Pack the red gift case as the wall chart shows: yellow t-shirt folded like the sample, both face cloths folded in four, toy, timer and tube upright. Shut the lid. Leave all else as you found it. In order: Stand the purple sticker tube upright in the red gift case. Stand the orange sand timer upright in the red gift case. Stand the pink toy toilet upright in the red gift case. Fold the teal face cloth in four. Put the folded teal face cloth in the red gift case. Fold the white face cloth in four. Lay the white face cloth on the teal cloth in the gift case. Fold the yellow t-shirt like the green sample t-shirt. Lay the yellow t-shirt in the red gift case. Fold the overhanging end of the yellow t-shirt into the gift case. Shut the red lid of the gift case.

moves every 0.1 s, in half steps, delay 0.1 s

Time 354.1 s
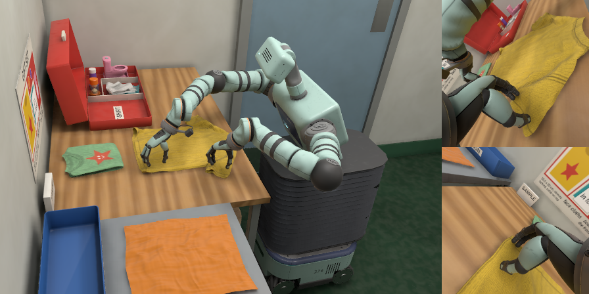C533 R460714551503599490409499459042t512512605i517567605m503566606e507672635 L515713554500600500590500456042t512488604i518433606m504433606e589672492

hold
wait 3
R503498506 L501498504
R504498507
hold
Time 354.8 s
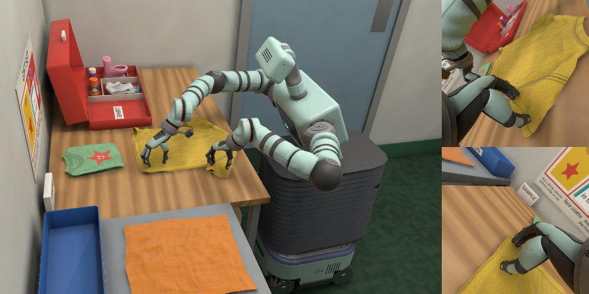C533 R460714551503599490409499459042t512512605i517567605m503566606e507672636 L515714554500600500590500456042t512488604i518433606m504433606e589672492

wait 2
R503498503 L501498501
R503500503 L501500501
R503504503e504502493 L500504503
R503508503 L500508503
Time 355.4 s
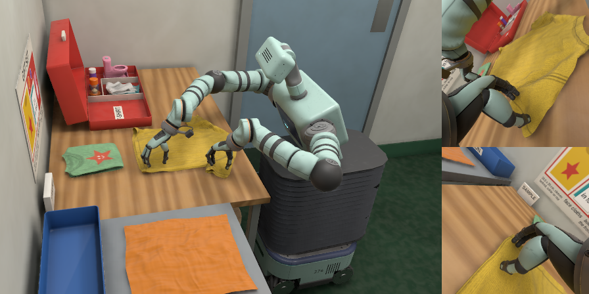C533 R460715551503599490409499459042t512512605i517567605m503566606e507672636 L515714554500600500590500456042t512488604i518433606m504433606e589672492

R503508503 L501510504
R503510503 L501512504
R503510503 L501512501
R503510503 L501510501
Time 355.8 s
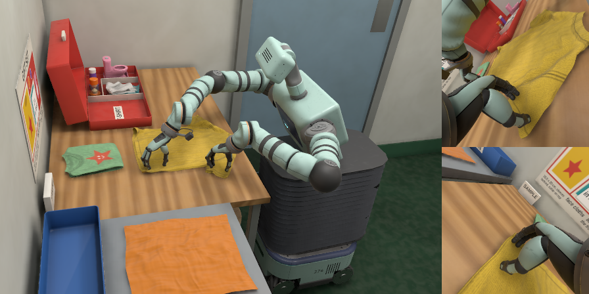C533 R460717551503599490409499459042t512512605i517567605m503566606e507673636 L515717554500600500590500456042t512488604i518433606m504433606e588674492

R503506503 L500506503
L500504503i500500499m499500500
R501502504
hold
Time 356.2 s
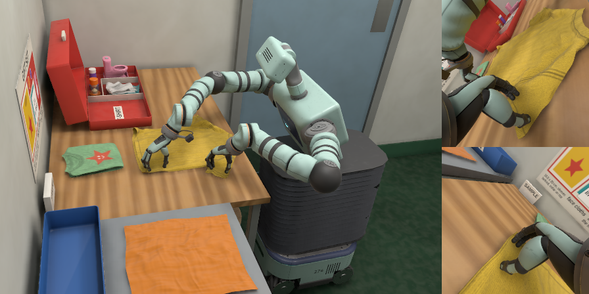C533 R460718551503599490409498459042t513512605i517567605m504567605e507673636 L515718554500600500590500456042t512488604i518434605m503434605e588674492

Lm500499500
Li499499500
Rt500502500i500498500m500498500 Lt500497500i500502500m500501500
R503502503t500505500i500497500 Lt501495499
R504502504t501511498i500493499m500496499 L499502501t501490499i500506500m500503500
R506502506t501515498i500491499m500494499 L497502503t501486498i500509499m500505499
R506502506t501514497i500492498m500494499 L497502503t501487498i500509499m500505499
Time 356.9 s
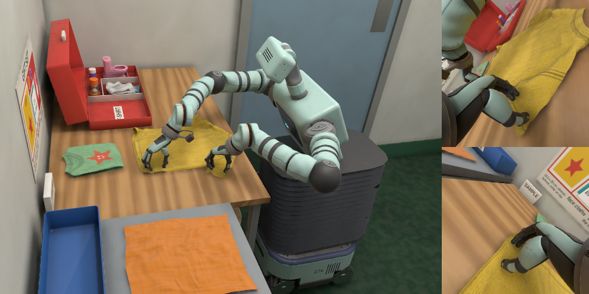C533 R461719551503599490409498459033t513518604i517562605m504565605e507673636 L515718554500600500590500456034t513483604i518436605m503436605e588674492

Rt500510498i500493499m500494500 L497502503t501490498i500508499m500505499
R507500504t500507498i500495499m500494500 Lt500493499i500507499m500505500
Ri500496500 L500502503t500495499i500507499m500504500
R506500506t500504500i500496500m500496500 L500500503m500504500
